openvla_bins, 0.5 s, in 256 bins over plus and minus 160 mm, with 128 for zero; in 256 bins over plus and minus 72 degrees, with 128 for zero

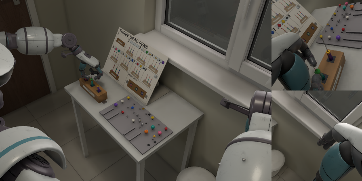R 345 142 811, -1 75 67, 64 -51 58, 119, tips 21 -14 152, 30 130 154, 6 130 155. L -249 -66 1575, 0 83 56, -100 -5 7, 10, tips 24 -36 133, 26 -80 135, 9 -54 92. Base. Camera 1823, 0 -74 -67

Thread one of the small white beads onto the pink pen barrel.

128 128 128 128 128 128 255 128 128 128 128 128 128 128 128 128 135 95 92 128 128 128 22 128 128 128 128 128 128 128 128 128 128 128 128
